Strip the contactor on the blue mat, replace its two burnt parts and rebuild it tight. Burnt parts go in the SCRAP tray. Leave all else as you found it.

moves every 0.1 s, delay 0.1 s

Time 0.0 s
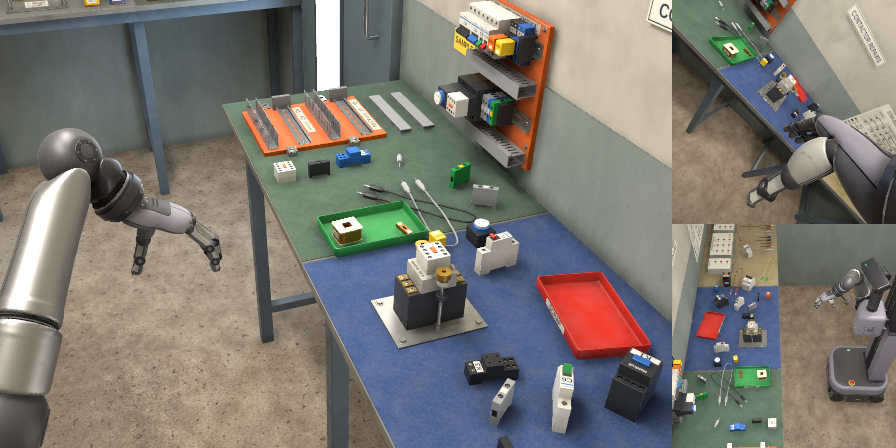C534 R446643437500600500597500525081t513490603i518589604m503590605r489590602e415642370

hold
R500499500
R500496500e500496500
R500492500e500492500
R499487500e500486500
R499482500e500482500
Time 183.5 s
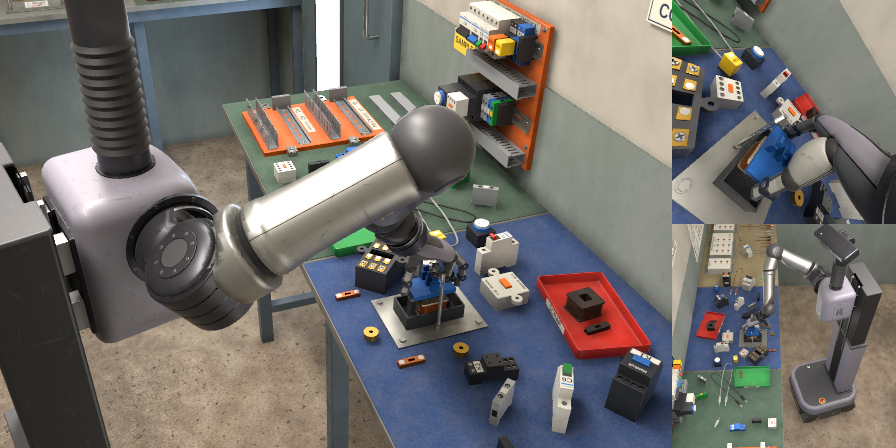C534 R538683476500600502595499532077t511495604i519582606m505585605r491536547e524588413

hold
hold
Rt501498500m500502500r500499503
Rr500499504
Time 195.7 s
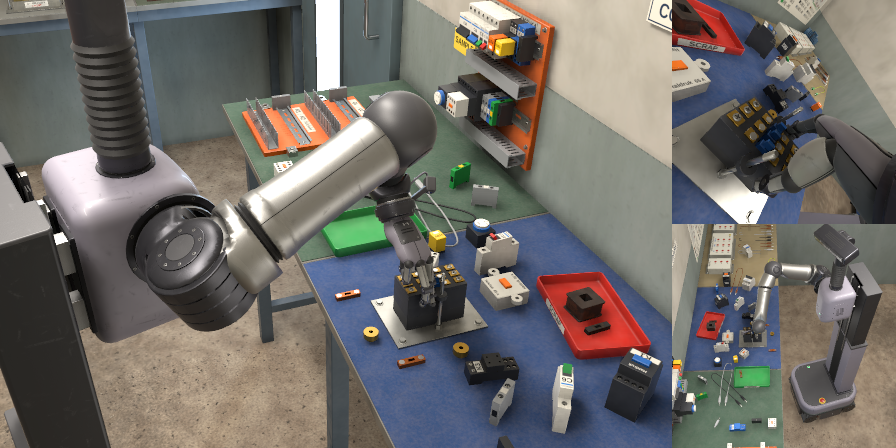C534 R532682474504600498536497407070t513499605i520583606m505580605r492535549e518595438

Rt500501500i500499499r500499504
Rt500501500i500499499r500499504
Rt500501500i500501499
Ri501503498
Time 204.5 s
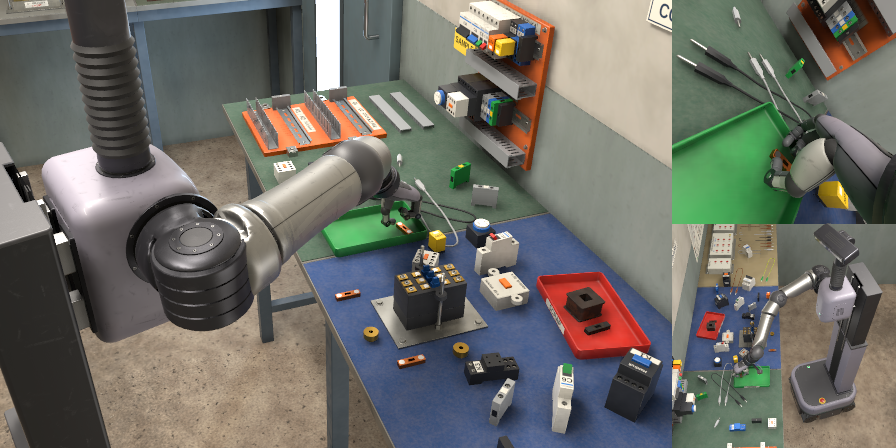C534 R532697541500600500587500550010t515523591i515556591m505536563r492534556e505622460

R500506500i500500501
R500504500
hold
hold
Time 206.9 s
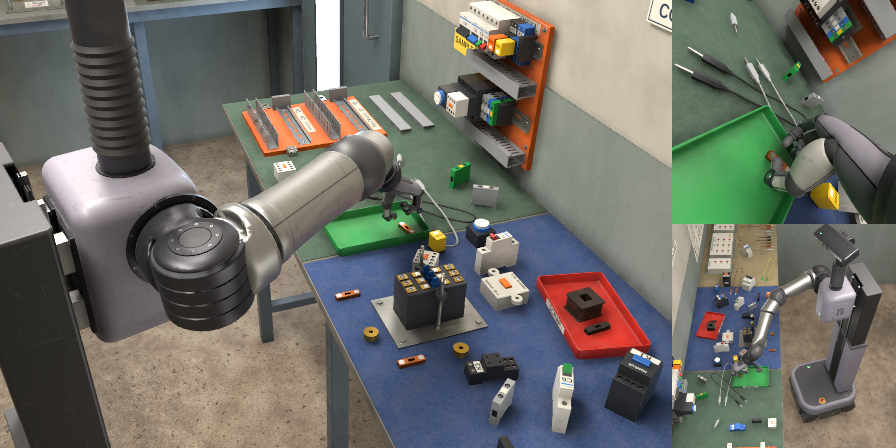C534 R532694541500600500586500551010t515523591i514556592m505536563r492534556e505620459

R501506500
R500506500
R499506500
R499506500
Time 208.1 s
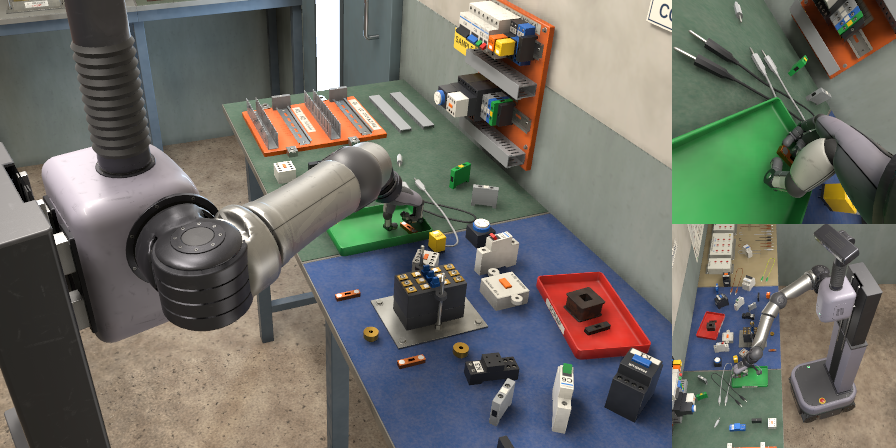C534 R533699541500600500586500551010t515523591i514556591m505536563r492534556e504624460

R499492499
R499484499i500500501
R499478500
R499477500
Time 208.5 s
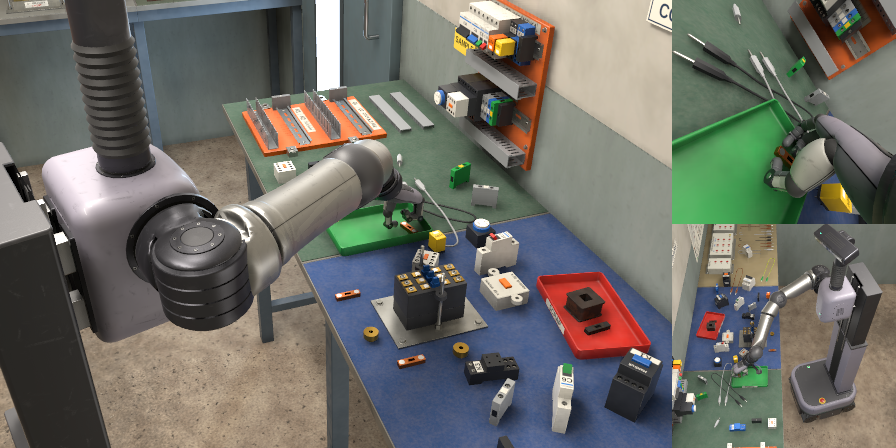C534 R533697541500600500586500551010t515523591i514556591m505536563r492534556e505622460

R499484500500499500500
hold
hold
hold
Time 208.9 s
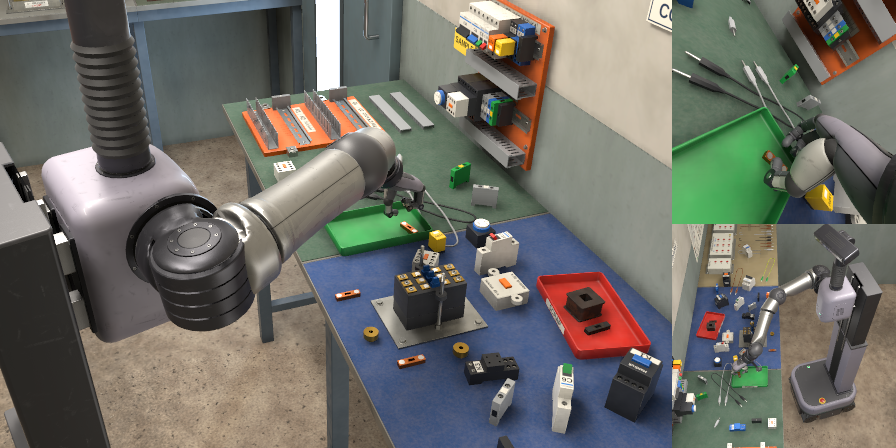C534 R533691541500600500586500551011t515523591i514556592m505536563r492534556e506618459

hold
R500501499
R500504499
R501506500
R501506500
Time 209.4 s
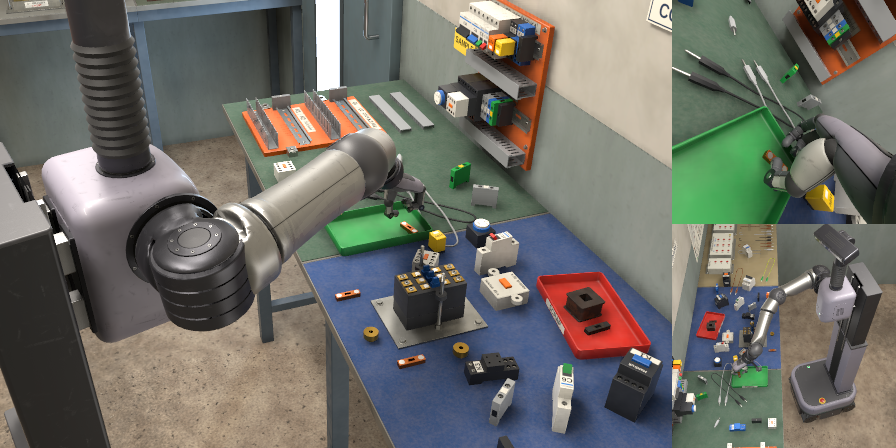C534 R533692541500600500586500552011t515523591i514556592m505536563r492534556e506619459

R500506500
R500506500
R501506500
R501506500
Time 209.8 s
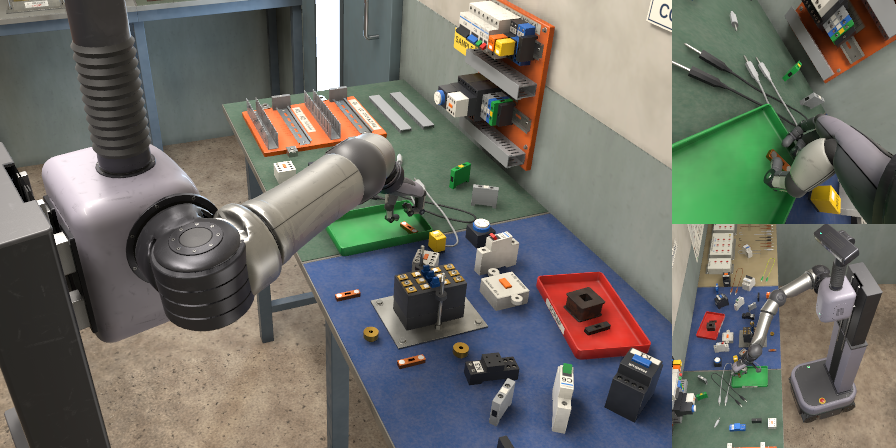C534 R533694541500600500586500552011t515523591i514556592m505536563r492534556e506621459

R500506500
R500506500
R499506500
R499506499
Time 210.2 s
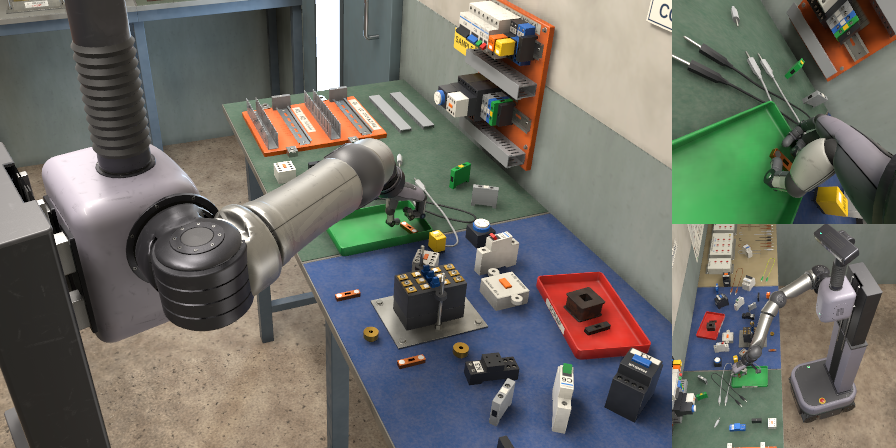C534 R534697541500600500586500552011t515523591i514556592m505536563r492534556e505623460

R499506499
R500505500
hold
Ri500500499
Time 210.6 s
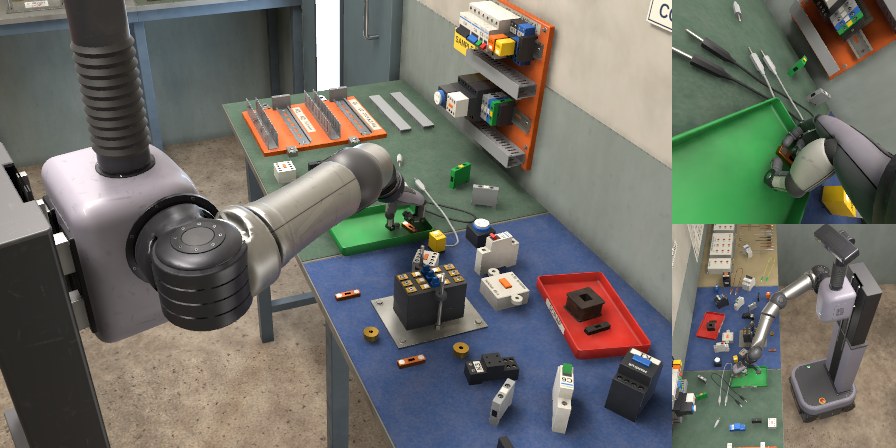C534 R534699541500600500586500552010t515523591i515555592m505536563r492534556e505625460

hold
hold
R499491499
R499483499
R500477499
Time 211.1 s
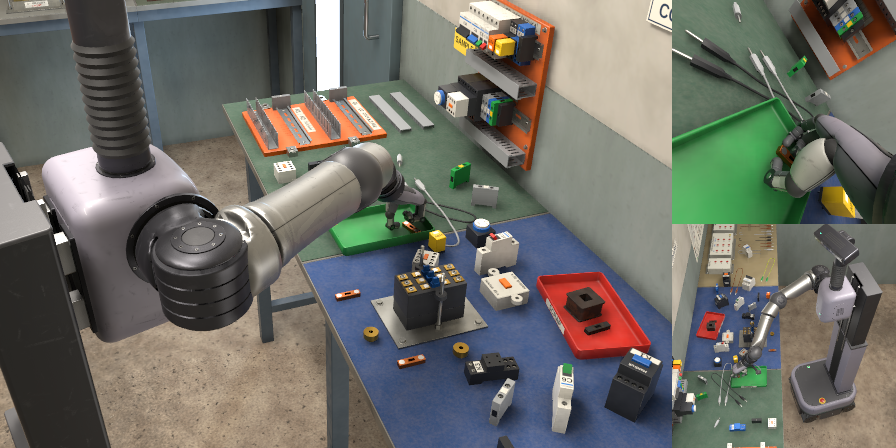C534 R534698541500600500586500552010t515523591i515555591m505536563r492534556e505625460

R499478499
R499484500
R499492500i500500501
hold
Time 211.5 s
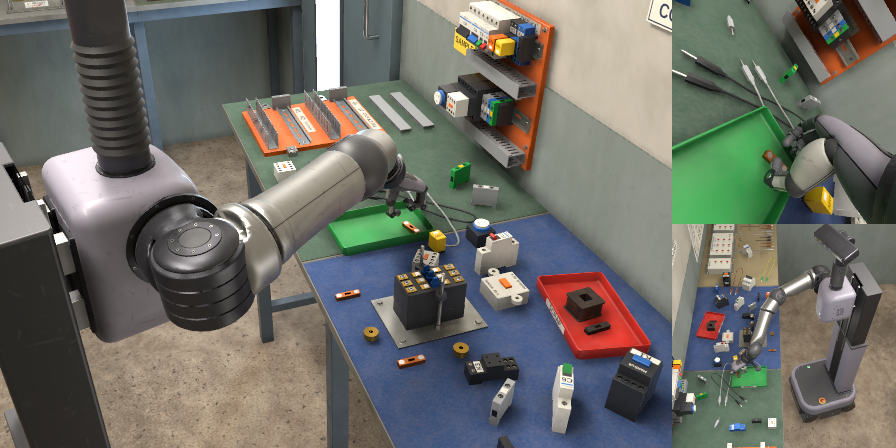C534 R534691541500600500586500552010t515523591i515555591m505536563r492534556e506619459

hold
hold
R504496494
R509493488500499500500
R512490483
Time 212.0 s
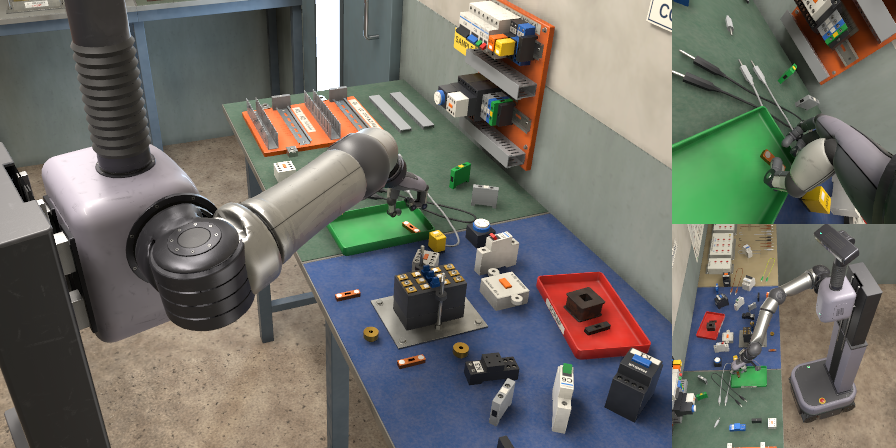C534 R535690540500600500586500552010t515523591i515556592m505536563r492534556e507619458

R512490483500499500500
R508493488500499500500
hold
hold
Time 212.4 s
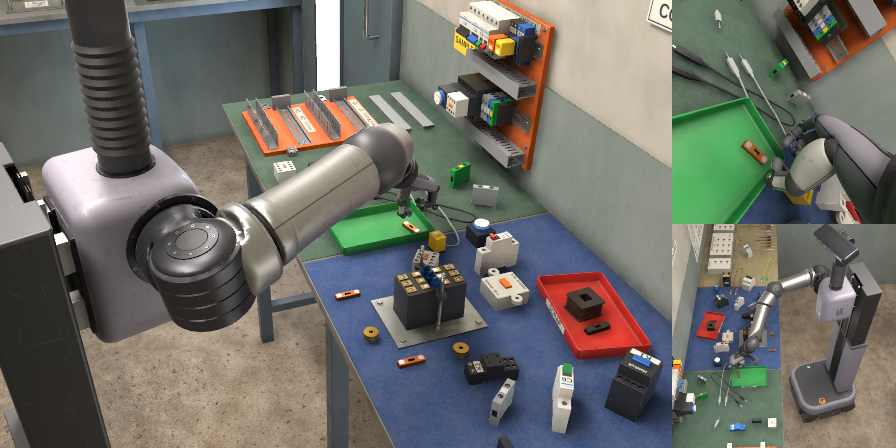C534 R539688535500600500585500553010t515523591i515556592m505536563r492534556e512614454

hold
hold
Rt500498503i499503504
Rt500489510i498514511
Rt500477513i498526512
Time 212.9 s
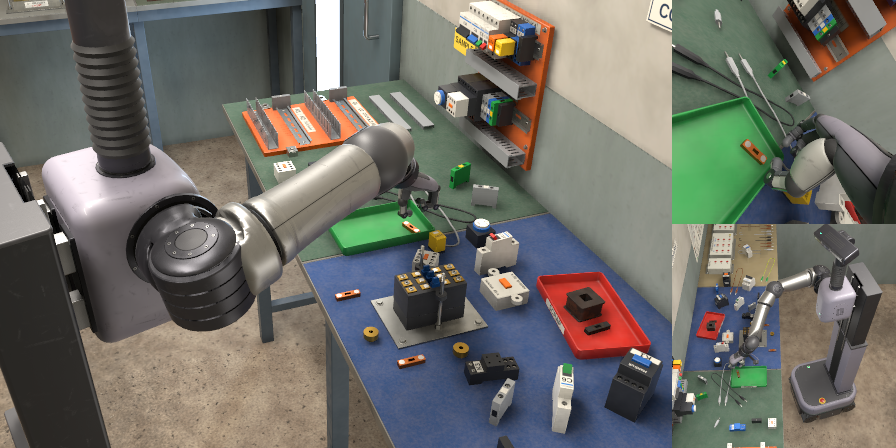C534 R539688535500600500585500553011t515522591i514556593m505536563r492534556e512613453

Rt500473510i499525507
R499499500t499478503i500518500
Rt498489500i501508499
Rt498495498
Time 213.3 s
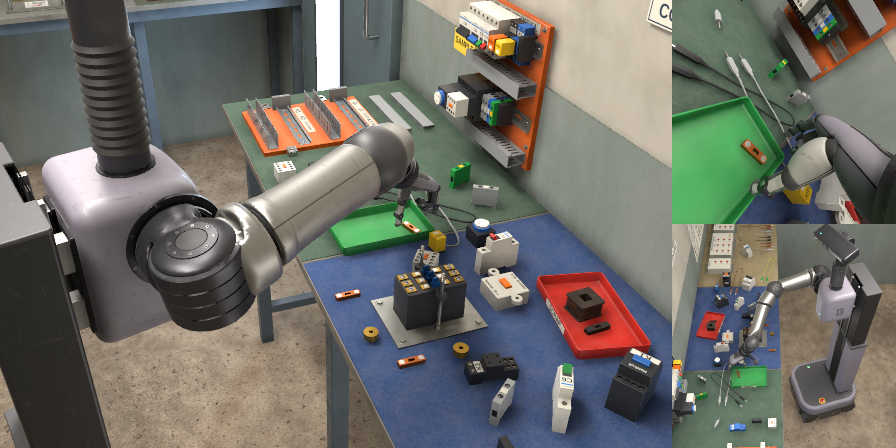C534 R539688535500600500585500553053t514495605i512585605m505536563r492534556e512613453

Rt499498499
hold
Rt500505501i500496501
Rt500513501i500489501
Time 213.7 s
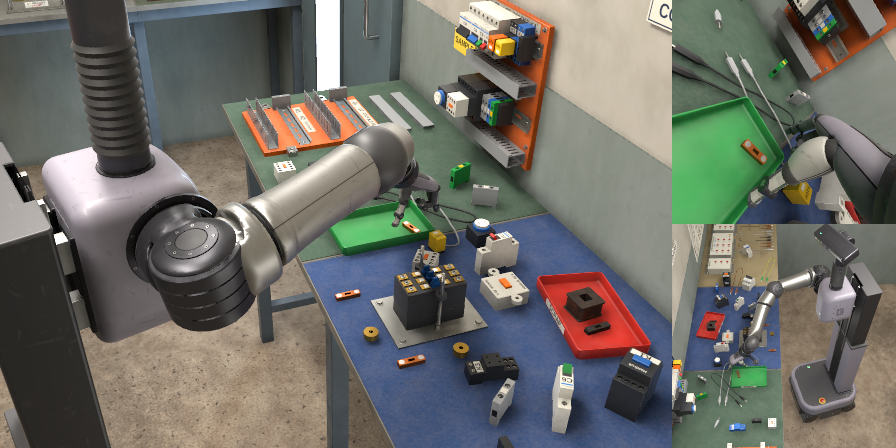C534 R539688535500600500585500553060t513490603i513589604m505536563r492534556e512613453

Ri500489501
Rt500509501i500487500
Rt500505499i500488500
Rt500504498i500488500
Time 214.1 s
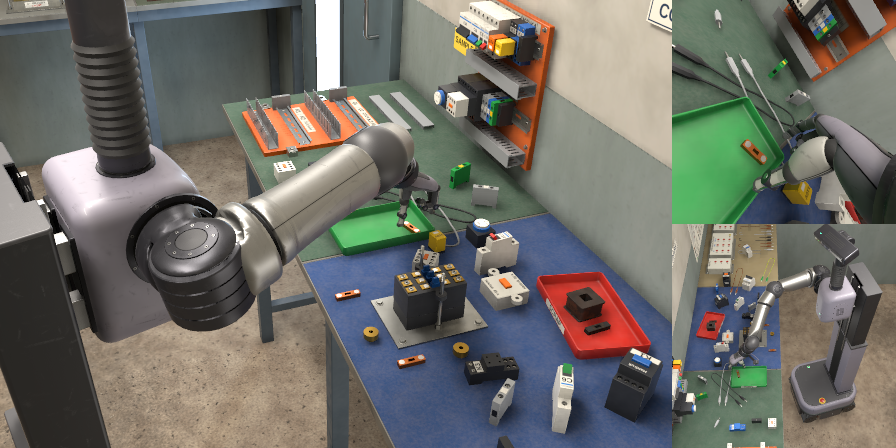C534 R539688535500600500585500553040t513503606i513576605m505536563r492534556e512613453

Rt500508499i500488500
Rt500510500i500488500
Rt500511500i500493500
Rt500510500i500495500
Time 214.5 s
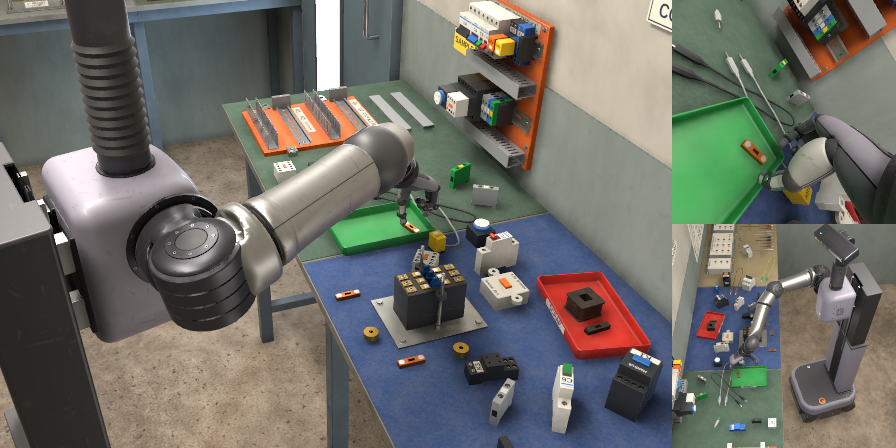C534 R539688535500600500585500553025t513511604i513560605m505536563r492534556e512613453

Rt500510500i500497500
Rt501506499i501490498m500500499r500500499
Rt500501500i500498500m500500499
Rt500506499i500494499
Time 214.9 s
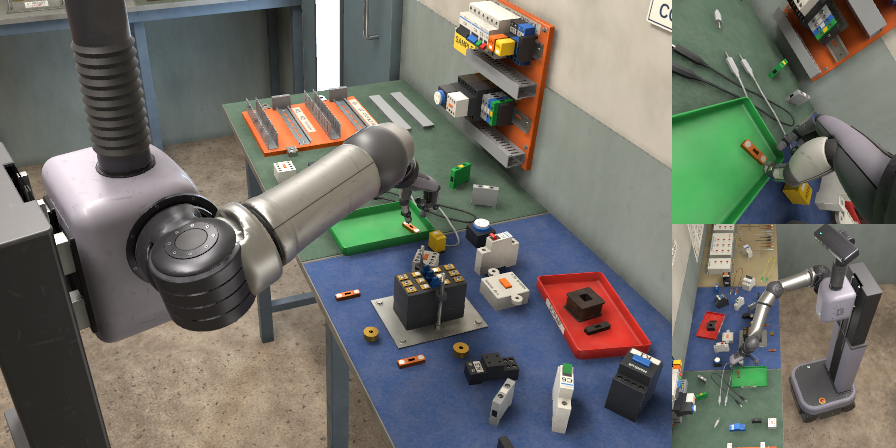C534 R539688535500600500585500553010t513522604i513553605m505536562r492534556e512613453

Rt501519494i502484494m500500498r500500498
Rt500502500i500499500m500500501r500500501
Ri499508502m500500501r500500501
Rt499492503
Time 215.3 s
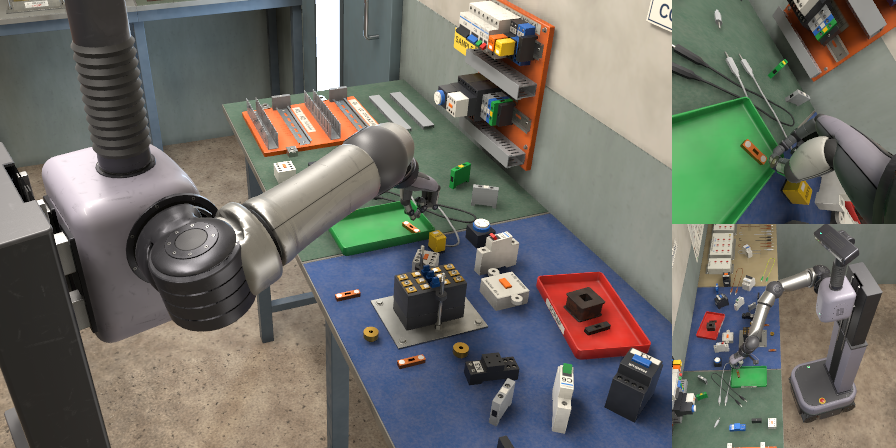C534 R539688535500600500585500553000t513532602i514543602m505536561r492534554e512613453

hold
hold
R499500500
R499503500500499500500
R499505500
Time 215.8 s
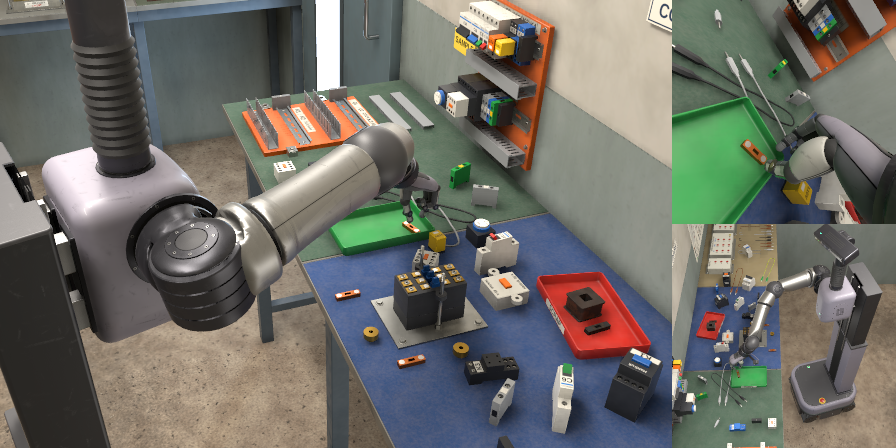C534 R539688535500600500585500553008t512524605i513553605m505537562r492534556e512613453

R500506500500499500500
R500506500500499500500
R499506500500498500500
R499506500
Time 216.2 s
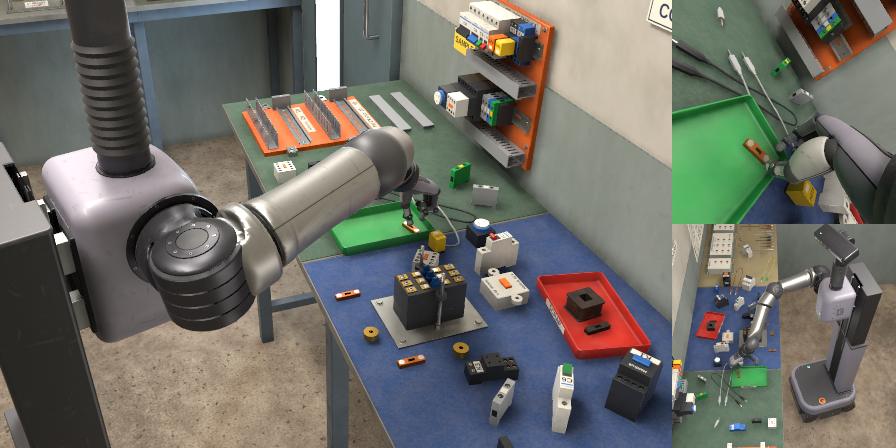C534 R539690535500600500584500554008t512524605i513553605m505537562r492534556e512615454

R499506500
R499506500500499500500
R499506500
R499506499
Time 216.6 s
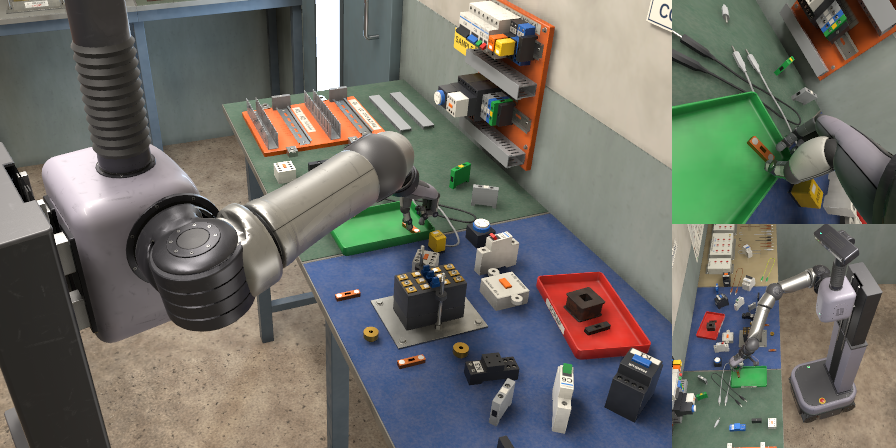C534 R539692536500600500583500555008t512524605i513553605m505537562r492534556e512617454

R499506499
R499506500
R499505500
R499503500
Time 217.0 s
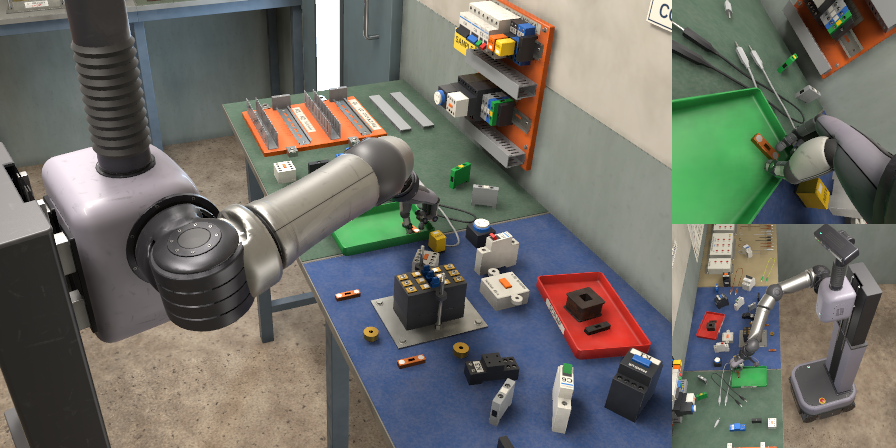C534 R539695535500600500583500556008t512524605i513553605m505537562r492534556e512618454

hold
hold
Rt500507500i500495500
hold
Rt500507500i500494500
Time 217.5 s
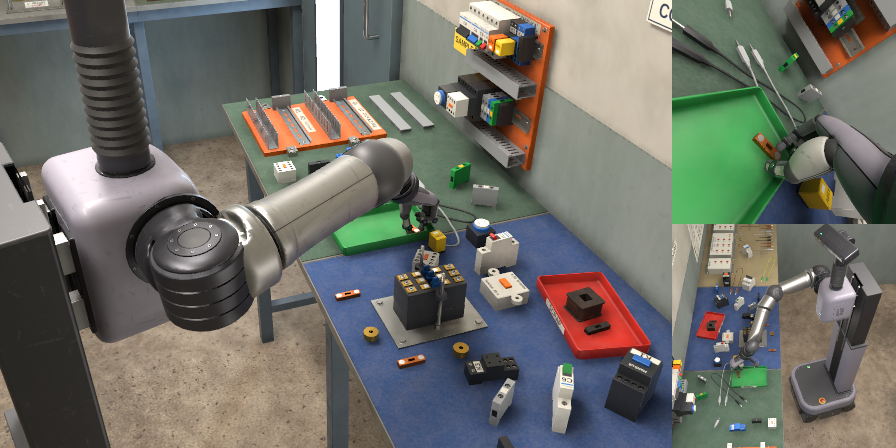C534 R539696535500600500583500556007t512525605i513553606m505537562r492534556e511619454

Rt500506499i500497500
Rt501507498i501494498
Rt501511496i502490496m500500498r500500498
Rt502515494i503486494m500500497
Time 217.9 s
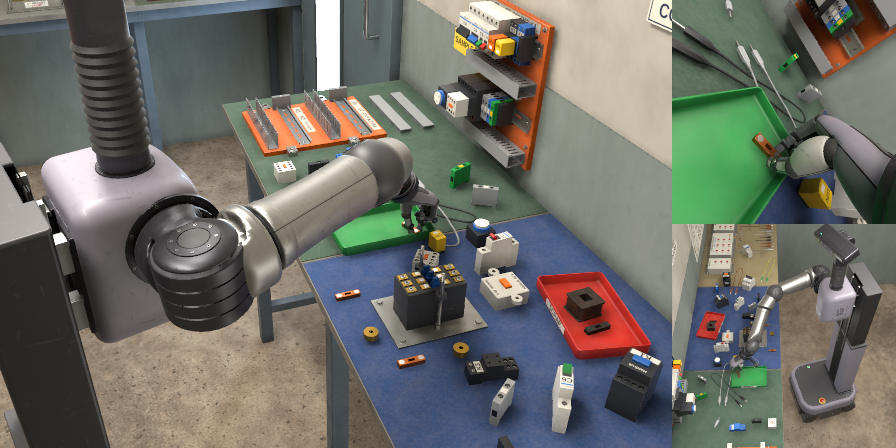C534 R539695535500600500583500556002t512529605i513550606m505537562r492534556e511619454

Ri502487495r500500497
Ri502487495m500500497
Rr500500498
hold
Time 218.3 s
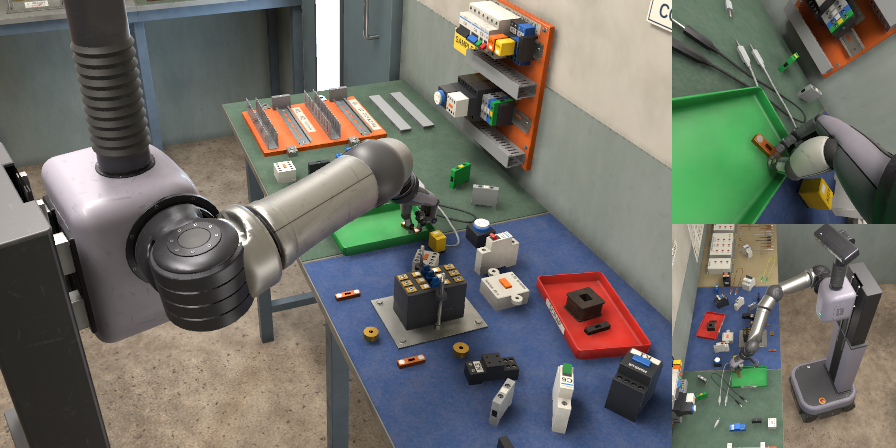C534 R539696535500600500583500556000t512530605i514549605m505537559r492534553e511619454

Rm500500497r500500498
hold
Rr500500498
R499498500m500500498r500501498
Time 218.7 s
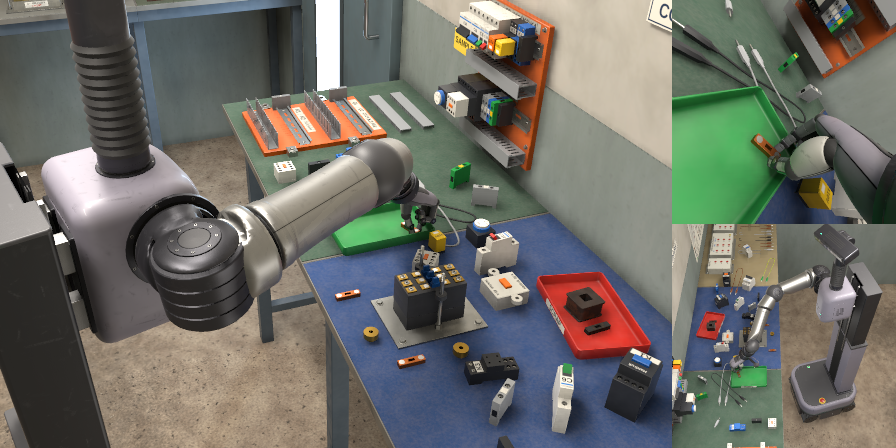C534 R539696535500600500583500556000t512530605i514549605m505537556r492534550e511619454

R499492500
R499485500
R500479500m500501498r500501498
R500479500
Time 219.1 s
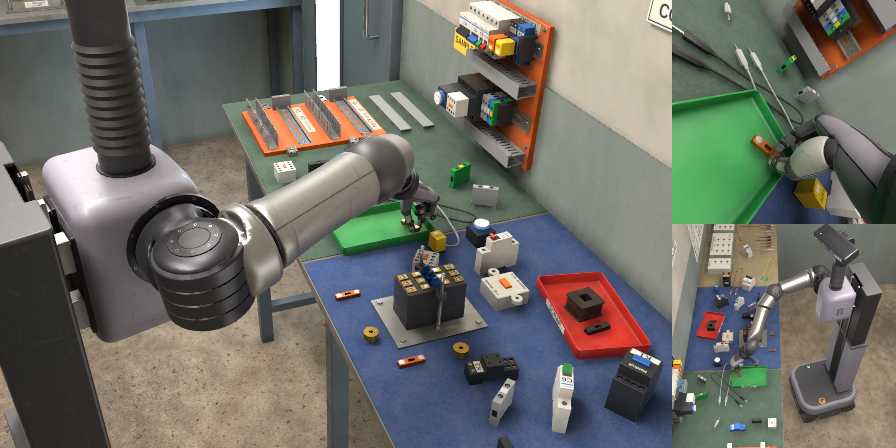C534 R539693536500600500583500556000t512530604i514549605m505537554r492535549e512617454

hold
R499494499
hold
R499498500
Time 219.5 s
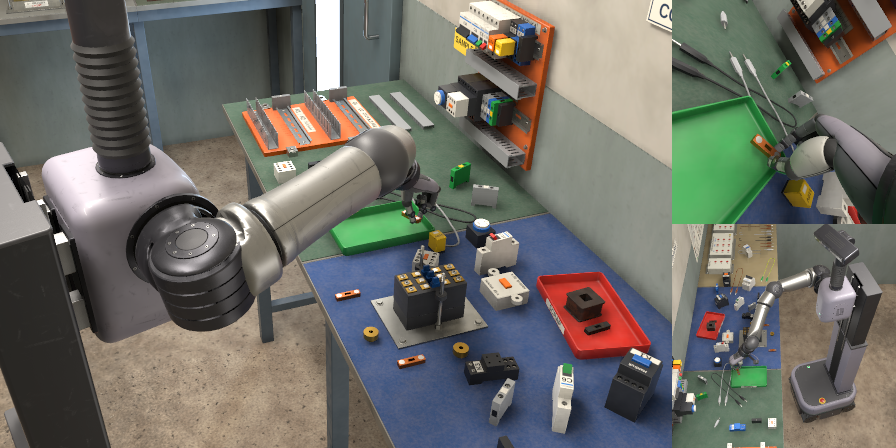C534 R539689535500600500583500556001t512530604i514549605m505538553r492535547e512614453

Rt503514495r500501500
R499495497500503500500
R498486488500510500500
R498476477501520500500e501470492
R497470467501528500500
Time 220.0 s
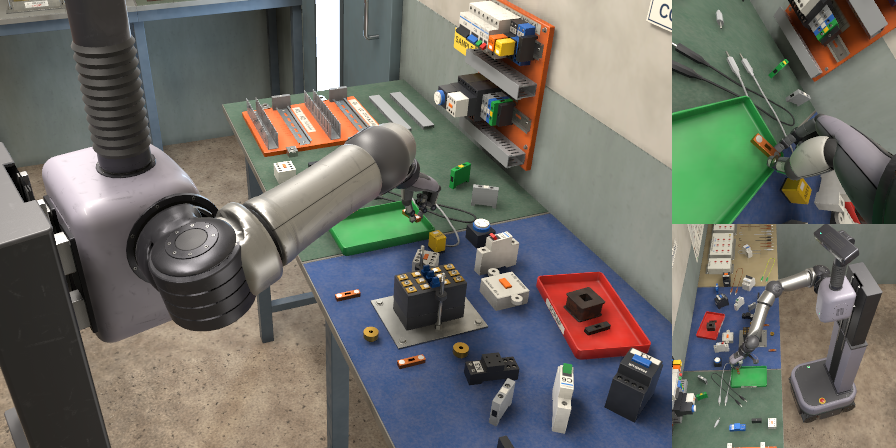C534 R539687534499600500585501552001t513530605i514549605m505538553r492536547e513612452

R496469460501535501500
R496472455501539501500
R496476453501541501500
R496478452501542500500
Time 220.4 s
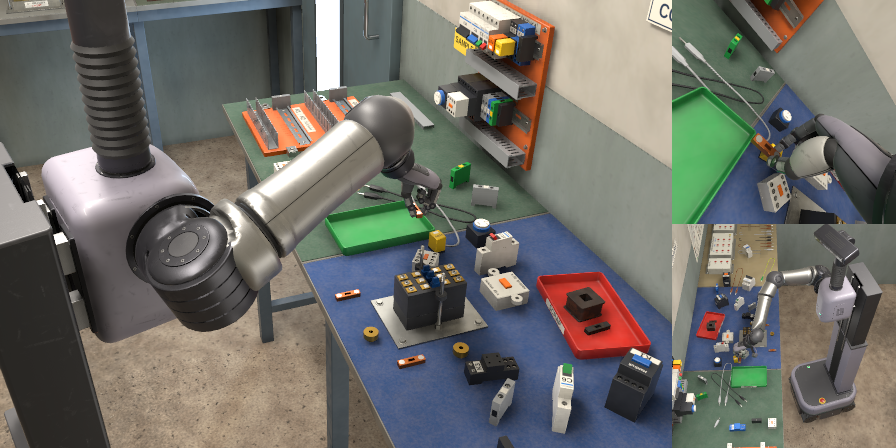C534 R538677521499600502599501515001t513530605i514549605m505538553r492536547e513599448

R495479453501542500500
R495480453501542500500
R495481452501542500500
R495483452501542500500
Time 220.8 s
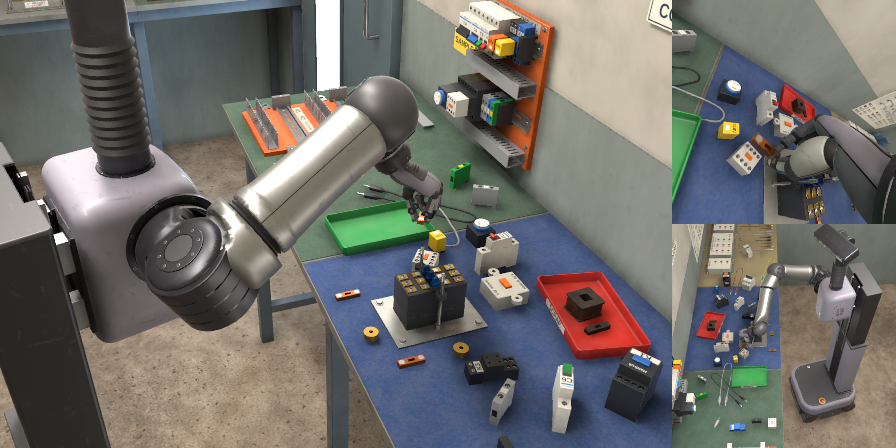C534 R537669504501600505593501464001t513530605i514549605m505538553r492536547e513591443

R495487452501542500500
R495493453500542500500
R496498455500541499500
R496504461500536499500
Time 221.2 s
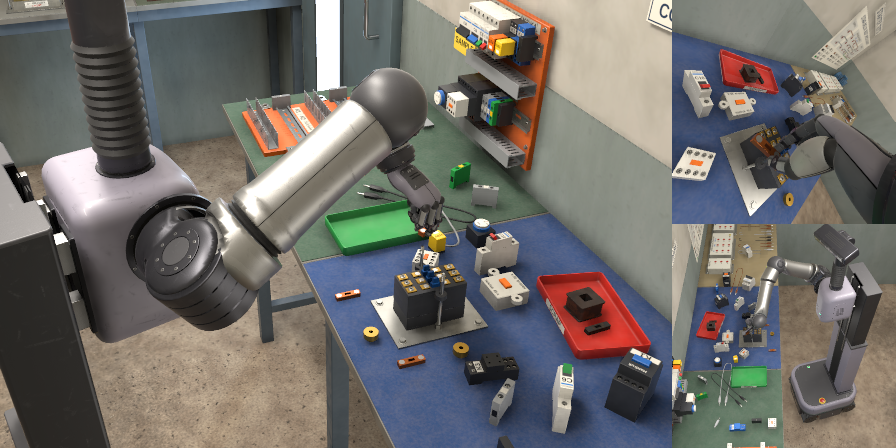C534 R535664487504600506563502422001t513530605i514549605m505538553r492536547e515587436

R497511469500528499500
R497520481500517500500
R498523491
R499517498
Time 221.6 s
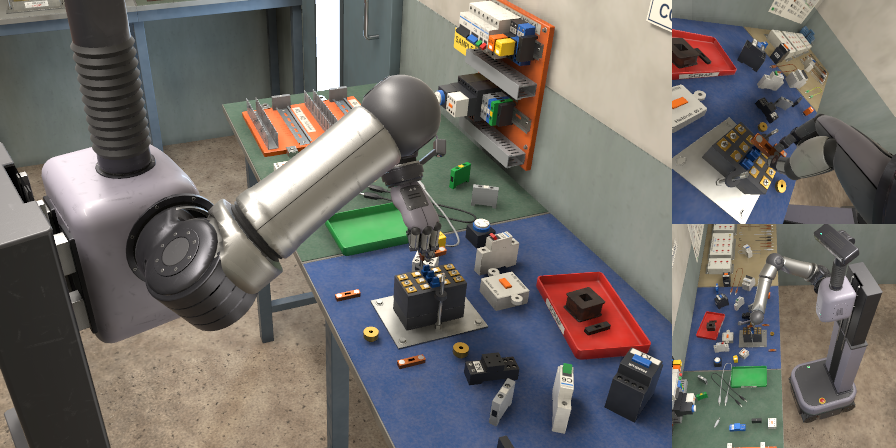C534 R535668475507600504530502405001t513530605i514549605m505538553r492536547e518588432

Rt503514495
hold
R498499500
hold
